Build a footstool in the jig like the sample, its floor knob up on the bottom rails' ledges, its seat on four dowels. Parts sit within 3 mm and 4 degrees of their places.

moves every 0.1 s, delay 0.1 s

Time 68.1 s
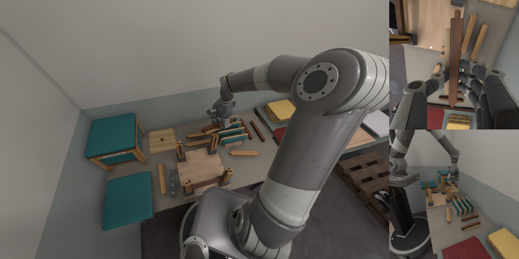C554 R540661378500600500463500593016t500479675i530519678m500519677r470519678e560536300 E519555

B500500545
B500500530
R501499500 B500500513
R503500500
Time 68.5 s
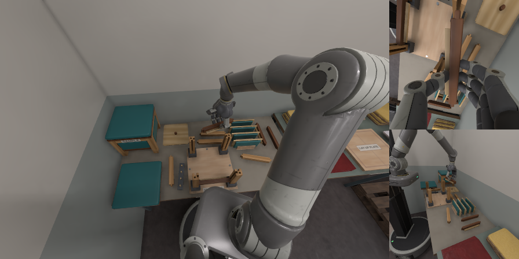C554 R540661378500600500463500593016t500479675i530519678m500519677r470519678e562536299 E519555

hold
hold
R499499500
hold
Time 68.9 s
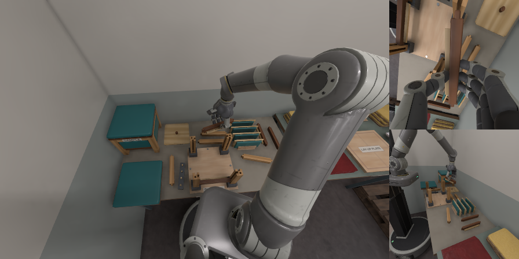C554 R540661378500600500463500593016t500479675i530519678m500519677r470519678e562536299 E519555

hold
R494501492500506500500
R487503484500512500500
R480508476500517500500
